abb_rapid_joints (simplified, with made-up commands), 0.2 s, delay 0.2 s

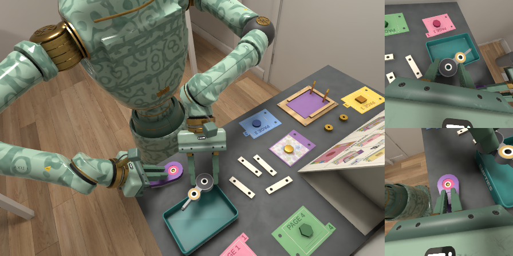R joints 109 71 -117 115 -69 42 -70, 468 -213 36, 13 69 -71, 98 -19 0, 11. L joints 91 3 -86 86 -154 71 34, 582 -148 79, 52 -46 -72, -62 -78 5, 44. Torso joints 216. Camera 806 -282 596, -55 32 -77, 63 77 -13
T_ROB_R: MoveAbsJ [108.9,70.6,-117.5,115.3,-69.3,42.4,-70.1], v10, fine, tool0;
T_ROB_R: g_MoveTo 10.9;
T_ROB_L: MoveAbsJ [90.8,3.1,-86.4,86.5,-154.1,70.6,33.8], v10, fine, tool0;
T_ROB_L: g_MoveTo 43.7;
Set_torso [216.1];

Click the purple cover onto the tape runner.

T_ROB_R: MoveAbsJ [110.5,70.7,-117.6,116.2,-71.2,43.9,-67.8], v40, fine, tool0;
T_ROB_R: g_MoveTo 0.0;
T_ROB_L: MoveAbsJ [91.0,3.2,-86.4,86.6,-154.1,70.8,33.8], v10, fine, tool0;
T_ROB_L: g_MoveTo 33.7;
